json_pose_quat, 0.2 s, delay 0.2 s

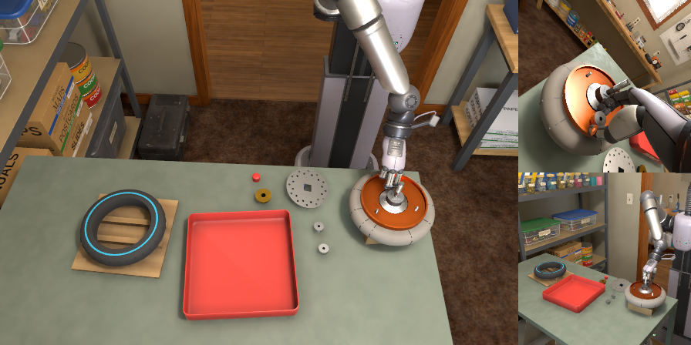R 513 -11 121, 0 1 -100, 99 -15 -1, 27, tips 13 19 104, 20 59 105, 5 60 105, -9 34 54. Base. Camera 1129 -301 984, -58 -3 -81, -5 100 0
{"arm": {"position": [0.513, -0.011, 0.121], "rotation": [0.006, -0.757, -0.653, -0.002], "gripper": 0.027, "thumb": [0.013, 0.019, 0.104], "index": [0.020, 0.059, 0.105], "middle": [0.005, 0.060, 0.105], "ring": [-0.009, 0.034, 0.054]}, "base": [0.000, 0.000, 0.000]}

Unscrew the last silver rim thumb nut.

{"arm": {"position": [0.512, -0.011, 0.121], "rotation": [0.000, -0.985, -0.171, 0.001], "gripper": 0.020, "thumb": [0.013, 0.024, 0.104], "index": [0.020, 0.055, 0.105], "middle": [0.005, 0.055, 0.105], "ring": [-0.009, 0.034, 0.056]}}
